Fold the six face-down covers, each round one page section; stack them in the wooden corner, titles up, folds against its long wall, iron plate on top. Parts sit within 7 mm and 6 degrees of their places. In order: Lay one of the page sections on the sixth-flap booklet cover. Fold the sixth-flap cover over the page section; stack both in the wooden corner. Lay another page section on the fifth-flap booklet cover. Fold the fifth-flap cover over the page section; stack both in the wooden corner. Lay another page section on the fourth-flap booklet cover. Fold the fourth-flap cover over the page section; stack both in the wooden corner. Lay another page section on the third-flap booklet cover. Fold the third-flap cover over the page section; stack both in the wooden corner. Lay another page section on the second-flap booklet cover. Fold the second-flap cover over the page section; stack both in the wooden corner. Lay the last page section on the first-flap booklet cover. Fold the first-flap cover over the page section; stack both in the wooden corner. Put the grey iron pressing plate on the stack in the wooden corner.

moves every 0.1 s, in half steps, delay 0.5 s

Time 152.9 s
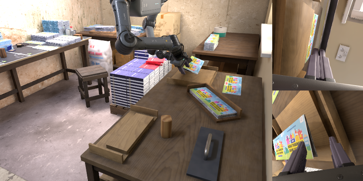C525 R578625589543581539443558442049e486562524 L600627639591523465522403493002e526569726

R409500449491488504500 L603500509501480506500
R409500449491490504500 L601498505500476504500
R407498450492490506500 L601496505501470502500
R406498448492488506500 L595496501501468497500
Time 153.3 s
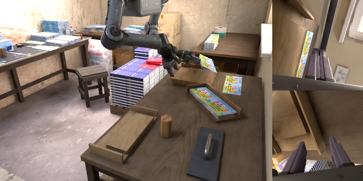C525 R557625578537585538447552433049e470553516 L623625642594529485529404496002e530575716

R408500447493488503500 L584494502500470496500
R405500450493488503500 L562494501501476497500
R406500452491490504500 L538496501502482499500
R406500452491490504500 L518500501
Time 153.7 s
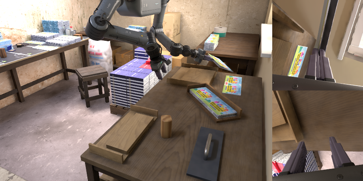C525 R536625566531589534451546426049e453540512 L646625644594534501534406501002e541582706

R407500450493488503500
R407500450494488505500 L499500503
R406500448492490506500
R406500448491490504500
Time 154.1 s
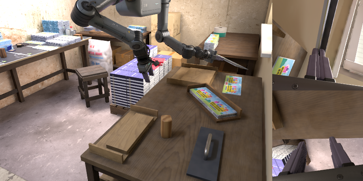C525 R516624555525592531457540419049e439523511 L662624644593532521531405507002e551586686

R405500450491488504500
R405500450491488504500 L500500500
R407498450493490503500
R407500450491490504500e489458516 L500500500499500498500
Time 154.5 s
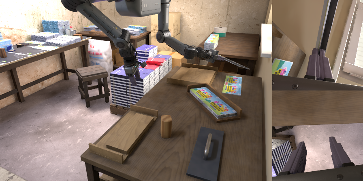C525 R495624543520594527463533413049e431507513 L664624644592532523531405508002e553586683

R407500450491488504500 L500500500
R407500450491488504500
R405500450491490504500
R405500450491490504500
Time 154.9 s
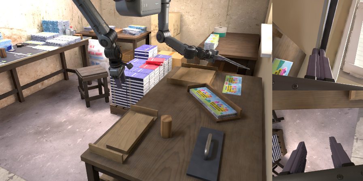C525 R474624532515596522470526408049e427492516 L664624644592532523531405508002e553586683

R407500450491488504500
R407500450491488504500
R407500450491490504500
R407500450491490504500
